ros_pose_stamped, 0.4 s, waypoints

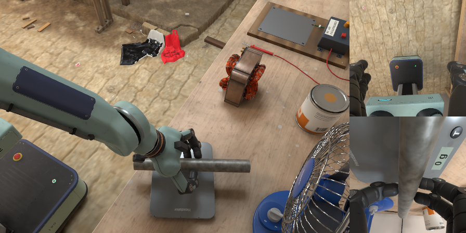R 326 -829 68, 36 -40 -84, 85 52 12, 27, tips 0 -26 158, 15 24 160, -15 22 160. L 530 -46 227, 0 0 -100, 0 -100 0, 152, tips 0 92 177, 15 -91 178, -15 -91 178. Camera 46 -936 734, 48 29 -83, 51 -86 0
right_pose: {position: {x: 0.3258, y: -0.8287, z: 0.0677}, orientation: {x: 0.483, y: 0.829, z: -0.087, w: 0.269}}
right_gripper: {position: 0.0266}
right_thumb: {thumb_x: 0.0000, thumb_y: -0.0262, thumb_z: 0.1581}
right_index: {index_x: 0.0152, index_y: 0.0237, index_z: 0.1598}
right_middle: {middle_x: -0.0152, middle_y: 0.0223, middle_z: 0.1598}
left_pose: {position: {x: 0.5302, y: -0.0460, z: 0.2275}, orientation: {x: -1.000, y: 0.000, z: 0.001, w: 0.000}}
left_gripper: {position: 0.1523}
left_thumb: {thumb_x: 0.0000, thumb_y: 0.0921, thumb_z: 0.1766}
left_index: {index_x: 0.0152, index_y: -0.0906, index_z: 0.1780}
left_middle: {middle_x: -0.0152, middle_y: -0.0906, middle_z: 0.1780}

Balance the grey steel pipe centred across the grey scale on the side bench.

right_pose: {position: {x: 0.3077, y: -0.8141, z: 0.0643}, orientation: {x: 0.480, y: 0.831, z: -0.082, w: 0.268}}
right_gripper: {position: 0.0117}
right_thumb: {thumb_x: 0.0000, thumb_y: -0.0135, thumb_z: 0.1523}
right_index: {index_x: 0.0152, index_y: 0.0117, index_z: 0.1548}
right_middle: {middle_x: -0.0152, middle_y: 0.0093, middle_z: 0.1538}
left_pose: {position: {x: 0.5302, y: -0.0457, z: 0.2273}, orientation: {x: -1.000, y: 0.000, z: 0.000, w: 0.000}}
